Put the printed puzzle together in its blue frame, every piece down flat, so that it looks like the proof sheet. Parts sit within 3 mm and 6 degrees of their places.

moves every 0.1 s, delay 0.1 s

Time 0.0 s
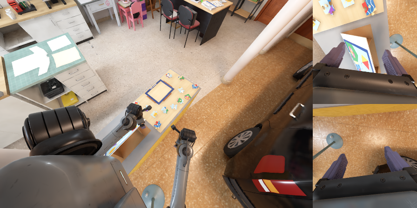C565 R542701273500600501558499581094e519650185 L473693306506600500538498407094e414644237 E553564

hold
R504496499 L498496503501500500500
R509489498502499499500 L494490508502500500500
R518478497504497498500 L488483516504500499500
R527468494504496497500 L481476523507500498500
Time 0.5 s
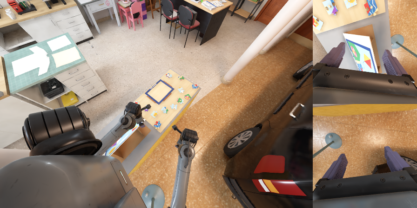C565 R547696272501600504556496582094e520650184 L470689310507600504537501407094e413644237 E553564

R533461493505495496500 L478473527508500498500
R534459493506494496500 L477475529509500499500
R534460493506495496500 L477479530509500499500
R533460493505495496500 L477483529508500498500
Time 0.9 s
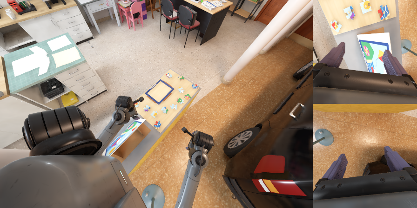C565 R561678269506599513549485586094e522650183 L460678322510598517538512408094e417645235 E553564

R528466494504496497500 L481489524507500498500
R520477496503497498500 L487495517505500499500
R511488497 L492499509503500501500e501501503
L497500503e494500502
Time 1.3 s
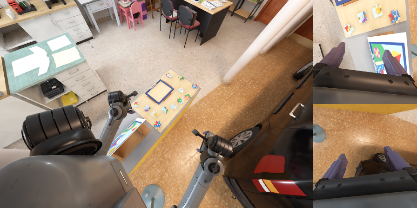C565 R571667267509598518544480587094e523650186 L454675330512596524538518409094e425646235 E553564

R500499500500500499500 Le496500501
hold
hold
Le495499502
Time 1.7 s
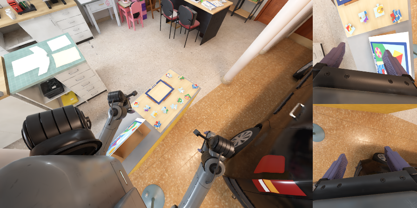C565 R571667267510598518544479587094e524650185 L454674330511596524538518409094e424646235 E553564

Le488499506
Le484499509
Le488500507
hold
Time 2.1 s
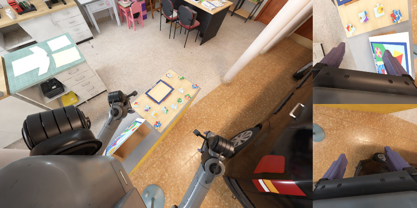C565 R571667267510598518544479587094e524650185 L454675330511596524538519409094e419646238 E553564

hold
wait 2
B500499502
B501498506
B503496512
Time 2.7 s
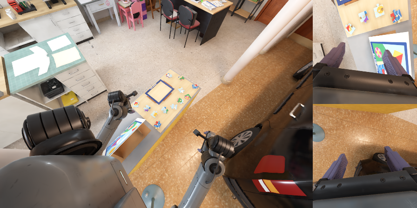C565 R571667267510598518544479587094e524650185 L454675330511596524538518409094e419646237 E553564

L500500501 B504494518
B505492524
B506491529
B507490533
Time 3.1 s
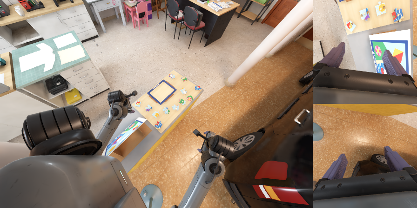C565 R570667269509598518542479588094e526650186 L452675329511596524540518410094e420646236 E553564

B508488538
B509486543
B510484548
B511483553
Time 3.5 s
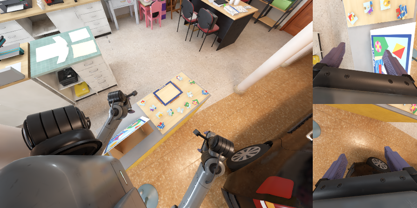C564 R570663270509598519541479589094e527645188 L451670329510596524541518411094e420642235 E553564

B512482557
B514481561
B514480564
B515479568
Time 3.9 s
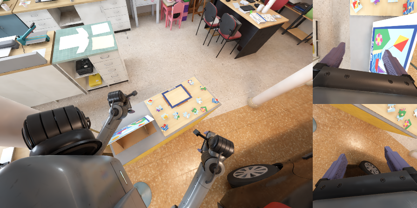C564 R572669271509598519541479589094e531652188 L453677329510596525541518411094e423648234 E553564

B516477571
B516476574
B517476577
B518476579
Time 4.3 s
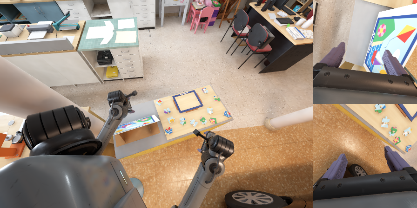C564 R570668275509598519539479590094e531651192 L450675331510596525543518412094e422647235 E553564

B518475580
B518474582
R500500500 B519474584
B519474585
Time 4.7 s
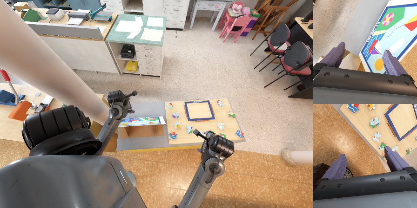C564 R567667273508598519538480590094e528650190 L447675328510596525544518412094e419646232 E553564

B519474585
B519473585
B519473584
B519474584
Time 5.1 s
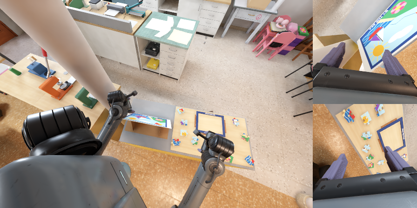C564 R569669275508598519538479590094e531652191 L449677330510596525544518412094e422648233 E553564

B519475583
B518475582
B518475580
B517475578
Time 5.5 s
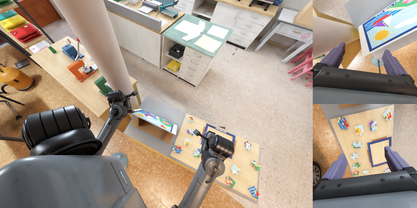C564 R568668274508598519539479590094e529650191 L448675330510596525543518412094e420647233 E553564

B517476576
B516477574
B515478571
B515479567
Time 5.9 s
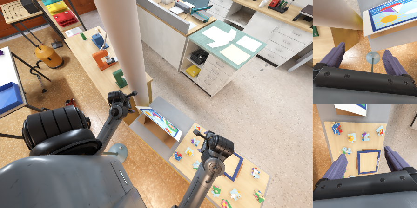C564 R566668265509598518541479589094e524650183 L447675324511596525541518411094e417647229 E553564

B514480563
B513481560
B512482556
B511483552
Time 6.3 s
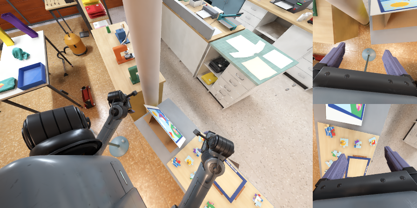C564 R570665270509598518541479589094e528648187 L451673329510596524541518411094e421644234 E553564

B510485547
B509487542
B508488537
B507490532
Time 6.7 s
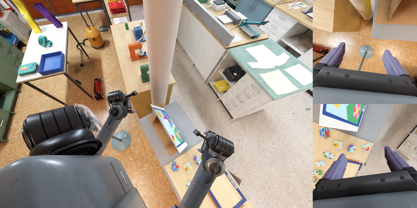C564 R573668274509598518542479588094e529651192 L455676334511596524540518410094e422647240 E553564

B505491527
B504493522
B503495517
B503496511
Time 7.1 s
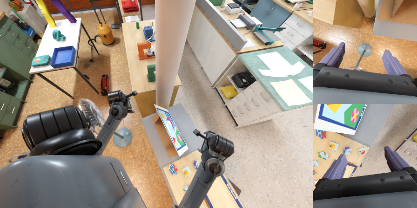C564 R568666271510598518544479587094e522649189 L451674333511596524538518409094e417645241 E553564

B501498505
hold
hold
hold
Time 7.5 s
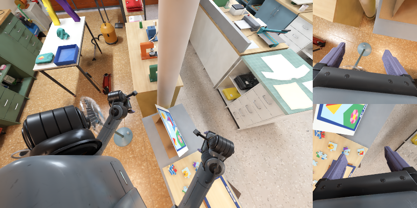C564 R568666269510598518545479587094e520649188 L452674334511596524537518409094e416645242 E553564

hold
E494500
E478500
E455499
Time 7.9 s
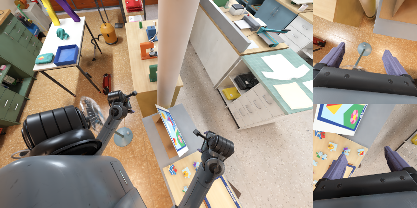C564 R568666270510598518545479587094e521649188 L452674334511596524537518409094e417645242 E552564

E428498
E402498
E379498
E359497
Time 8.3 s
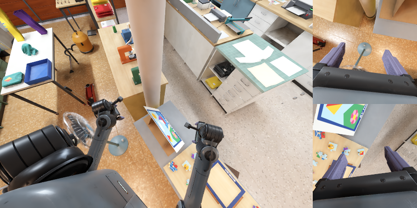C564 R561666286505598520525479595094e532649196 L433674322506596526556518419094e419645225 E534563

E344497
E333497
E328497
E328497
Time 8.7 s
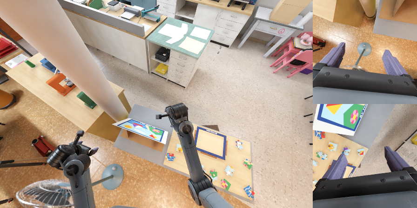C563 R518668306493598519466479592094e546651216 L393676263490596525592518466094e437647175 E494563

E334496
E345497
E360497
E380498
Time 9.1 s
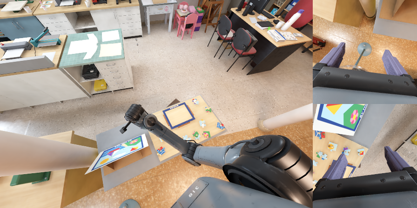C562 R464666306482598510413479544094e546649259 L401674189476596511591518538094e494645154 E453562

E404498
E431499
E459499
hold
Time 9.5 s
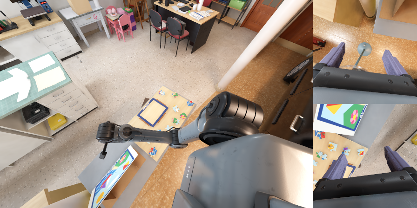C562 R436668277479598499402479495094e530650276 L439675144474596498560518578094e536646160 E429561

hold
hold
hold
hold
hold
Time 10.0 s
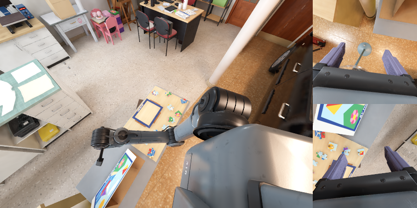C561 R433666272480598497403479484094e526649283 L450674141474596495551518584094e545645167 E427561

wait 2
R499499502501498501500
R497498505503496502500
R495497508505495503500
R493496510507493504500
